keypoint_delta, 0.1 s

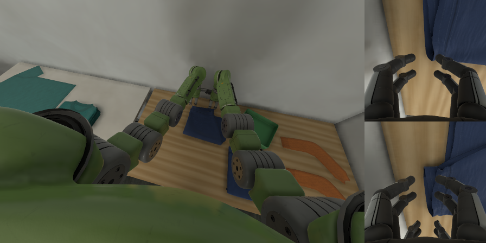R 219 710 533, 2 100 7, -25 8 -96, 37, tips 18 -26 146, 18 27 146, -18 27 146, -18 -27 146. L 87 710 564, 2 100 7, -25 7 -97, 37, tips 19 26 146, 18 -27 146, -18 -26 147, -18 26 147. Base. Camera 792, 0 88 48, 100 0 0

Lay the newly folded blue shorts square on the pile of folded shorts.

R499482489501500501499500493t500499500i500500500m500501501r500500500 L497482491500500492502500501t500501500i500500500m500500500r500500500 B500500500
